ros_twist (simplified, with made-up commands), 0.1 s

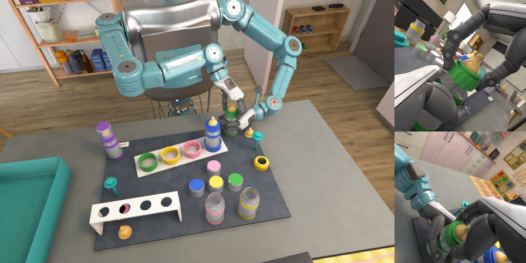R 422 140 125, 0 0 -100, 90 44 1, 42, tips 5 17 123, 23 73 125, 5 76 126. L 404 98 70, -46 -88 -15, -89 46 1, 4, tips 16 -34 120, 21 -58 121, 4 -49 122. Base. Camera 1061 -136 734, -68 14 -72, 25 97 -5

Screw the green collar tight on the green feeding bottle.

right_twist: {linear: {x: 0.000, y: 0.000, z: 0.000}, angular: {x: 0.03, y: -0.02, z: -0.04}}
right_gripper: {position: 0.028}
right_thumb: {thumb_x: -0.087, thumb_y: -0.172, thumb_z: 0.067}
right_index: {index_x: 0.010, index_y: 0.094, index_z: 0.034}
right_middle: {middle_x: 0.004, middle_y: 0.064, middle_z: 0.025}
left_twist: {linear: {x: 0.000, y: 0.000, z: 0.000}, angular: {x: 0.00, y: 0.00, z: 0.00}}
left_gripper: {position: 0.000}
left_thumb: {thumb_x: -0.012, thumb_y: 0.119, thumb_z: 0.050}
left_index: {index_x: 0.005, index_y: -0.048, index_z: 0.019}
left_middle: {middle_x: -0.009, middle_y: -0.004, middle_z: -0.010}
cmd_vel: {linear: {x: 0.000, y: 0.000}, angular: {z: 0.00}}
